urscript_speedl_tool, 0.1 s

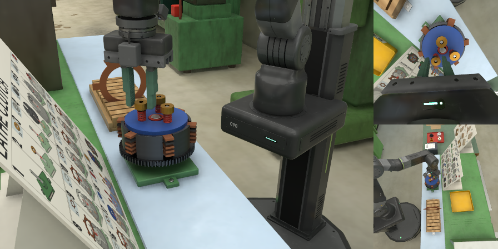R -83 284 696, 0 100 0, 95 0 -31, 31. Base. Camera 429, 0 43 90, 100 0 0

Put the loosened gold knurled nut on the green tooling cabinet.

speedl(in_tool([0.000, -0.005, 0.000, -0.04, 0.02, 0.06]), a=5)
rq_move(216)
set_base([0.000, 0.000, 0.00])
